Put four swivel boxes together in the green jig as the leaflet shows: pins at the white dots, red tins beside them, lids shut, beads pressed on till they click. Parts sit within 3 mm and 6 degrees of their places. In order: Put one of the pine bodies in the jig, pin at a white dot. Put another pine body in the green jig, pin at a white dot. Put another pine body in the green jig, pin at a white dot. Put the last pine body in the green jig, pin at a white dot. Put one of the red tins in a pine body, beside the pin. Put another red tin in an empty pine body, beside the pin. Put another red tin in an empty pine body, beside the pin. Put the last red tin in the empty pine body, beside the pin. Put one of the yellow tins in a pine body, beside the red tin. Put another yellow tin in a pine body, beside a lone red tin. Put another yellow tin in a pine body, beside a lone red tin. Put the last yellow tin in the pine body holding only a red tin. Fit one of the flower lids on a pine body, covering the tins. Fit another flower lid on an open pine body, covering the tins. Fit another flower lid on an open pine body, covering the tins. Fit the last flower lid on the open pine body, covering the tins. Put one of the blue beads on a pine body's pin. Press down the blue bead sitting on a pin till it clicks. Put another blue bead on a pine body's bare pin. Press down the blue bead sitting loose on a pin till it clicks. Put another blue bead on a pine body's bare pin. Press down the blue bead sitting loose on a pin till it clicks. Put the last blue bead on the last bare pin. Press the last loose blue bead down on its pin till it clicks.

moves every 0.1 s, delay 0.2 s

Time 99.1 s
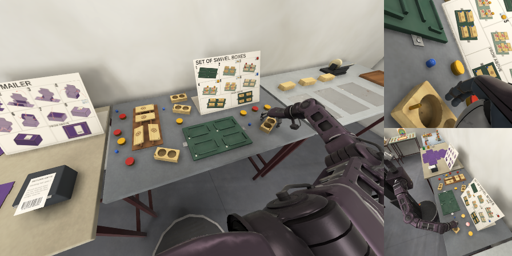C549 R607629369517597518428500569070t513498605i520581605m505581605r491534555l482533550e602577284

hold
Rt500511500i500488500m500488500
hold
Rt500511500i500489500m500489500
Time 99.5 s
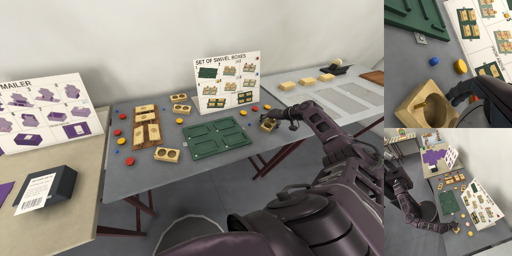C549 R607630369517597518428500569065t513500605i520578605m505578606r491534555l482533550e601577284

Rt500503500i500499500m500498500l500500499
Rt500511499i500496500m500496499r500500499l500500498
Rt501520497i499492499m500492497r500500497
Rt501524496i499489499m500489497l501500498
Rl501501498
Rt502524495i499486498m500486497r500500498
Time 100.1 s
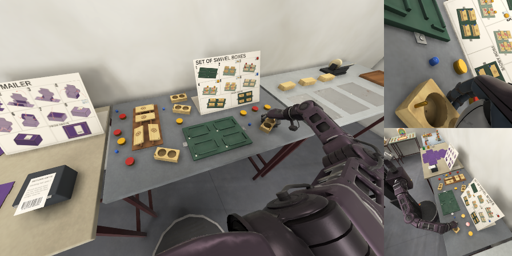C549 R607630369517597518428500569047t513510604i520569605m505570605r491534553l482533548e601577284

Rr500500498l501500498
Rr500500498l500500498
hold
Rt501521497i499489499m499489498r500500498l500500498
R499493499t501518498i499491500m499491499r500501498
R499483499t501515498i499492499m499492499l500501498
R498471500t501513499i500493500m500493499r500501499
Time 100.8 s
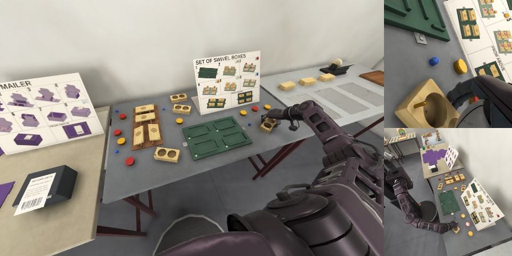C549 R607630369517597518428500569047t513509604i520569605m505569605r492534549l482533545e602577284

R495462503500501500500r500501499
R485462510500503501500t501516498i500492499m500492498l500501499
R473468520500507501500t501521497i499490499m500489498r500501499
R461479518500511500500t501524496i499489499m500488498
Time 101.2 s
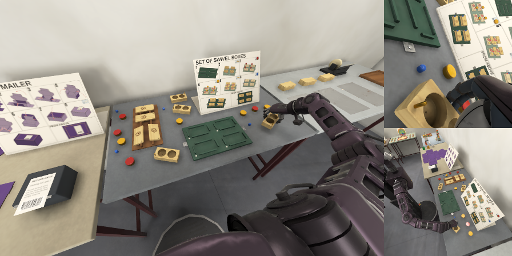C549 R606617370517597518429500570048t513509605i520569606m505569605r492535548l482534543e603570284

R452490503500513499500
R449497483500514500500t501523496m500489498
R450499468501514501500t501522496
R454499461501513501500t501521497i499490499m499490498
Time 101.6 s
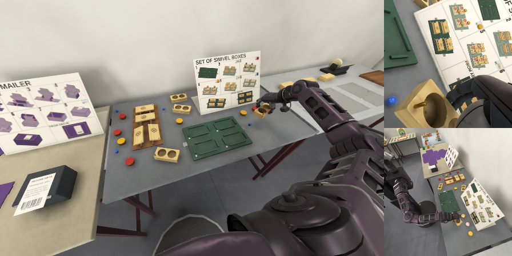C549 R586610373521597514443501582047t513509605i520568606m506568606r492536547l482535542e604567283

R455500457500511501500t501520497
R458502458499510501500t501518498i499491499m499491498e501471497
R463505462499510501500m500491498
R471509470500509501500t501517498i499492499
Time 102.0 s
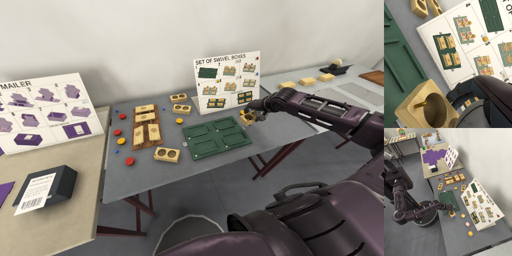C549 R568611356523597511458500591047t513509605i520569606m505569606r492536547l482535542e608550279

R477515475499507501500t501518497
R483518483499505501500t501520497i500491499
R490519491
R495514496t501520497m500490498
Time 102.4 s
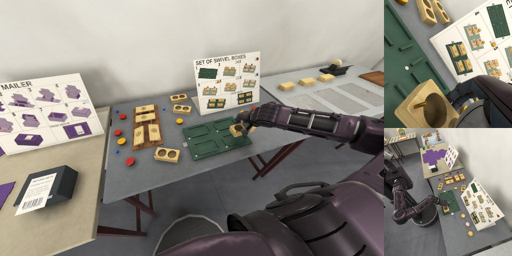C549 R558616346523597508467500595047t513509605i520568605m505568605r492536547l482535542e608557280

R498507498
hold
hold
hold
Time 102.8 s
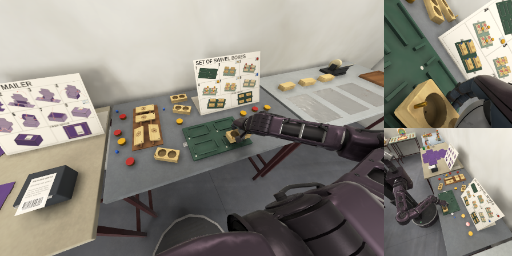C549 R557621344523597508468500595047t513509605i520568605m506568605r492536547l482535542e607560280

R496504503501501500500
R493510505
R494513504501501500500t501519497i499491499m499491498
R497513502
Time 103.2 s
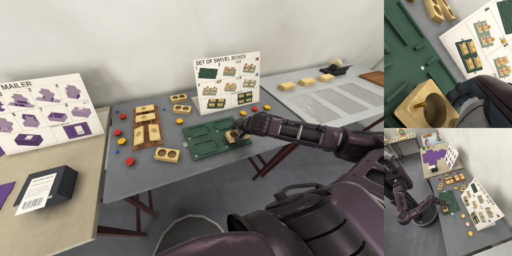C549 R555623346523597508469499595047t513509604i520568605m506568605r492536547l482535542e606565281

R499511500
R499509499t501514499i499493500m500493499
R499505500t500505500i500498500m500498500
Rt500499500i500501500m500501500
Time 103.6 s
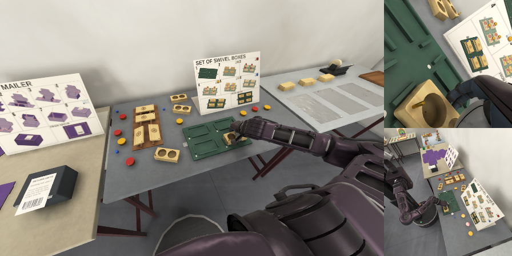C549 R555627346523597509470498595047t513509604i520569606m505569605r492536547l482535542e606570281

Rt500497500i500504500m500503500
Rt500496500i500506500m500505500
Rt500493500i500509500m500508500r500500503l500499503
Rt500495500m500506500r500499503l500499502
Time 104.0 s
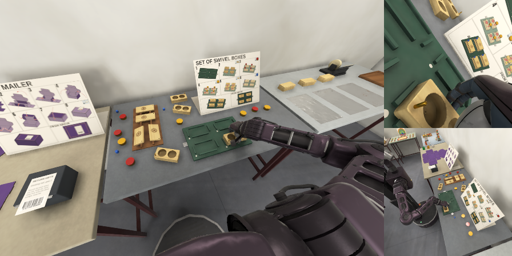C549 R555628346523597509470498595054t513505605i520572606m505572606r492536547l482535542e605570281

Rt500498500i500503500r500498506l501498505
Rl500499502
Ri500499500r500500503l501498503
Rr500500502l501499502
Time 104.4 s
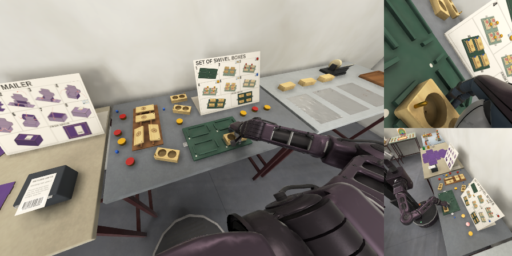C549 R555628346523597509470498595064t513501605i520578606m505577606r492534553l482533547e605571281

Rr500500502
Rl500500501
R499498499
R499488499l500500501
R498476499t500496500i500504500m500504500
R494466497500497500500l500501501
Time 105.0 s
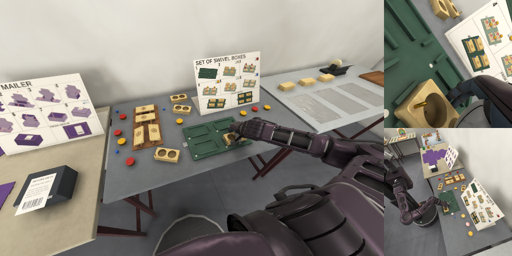C549 R555627346523597509470499595063t513501605i520577606m505577606r492534555l482532549e606569281

R488464493499493501500
R482472490499490502500
R479483488498488503500
R481492490498489503500
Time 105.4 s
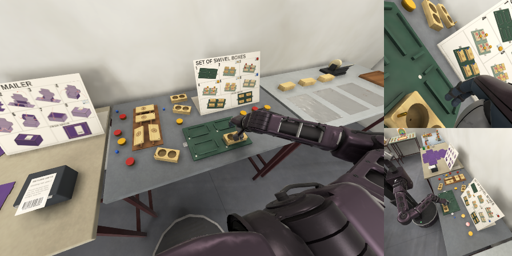C549 R552614344521597510463499593071t513497605i520581606m505581606r492534555l482533550e607561281

R485497492499492503500
R491499496499496502500
hold
hold
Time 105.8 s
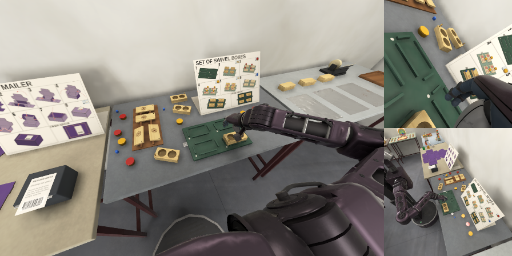C549 R544611340515598510451499587071t513497605i520581606m505581606r492534555l482533550e607560281

R499500500
hold
R499496500
R499488500e500489500
R499480500e500481500
